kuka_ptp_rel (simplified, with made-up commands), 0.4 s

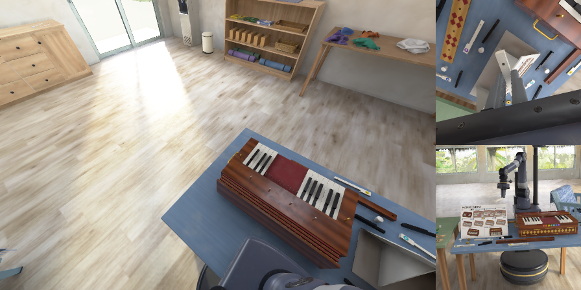R joints 39 10 96 -1 70 3, 339 -230 331, 4 -6 -100, 66 75 -2, 12. Torso joints 495. Base. Camera 1 199 775, 50 38 -78, 61 -79 0

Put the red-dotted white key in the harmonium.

PTP_REL {A1 -18.52, A2 -3.64, A3 3.79, A4 -0.31, A5 -0.29, A6 8.90}
GRIP(0.0)
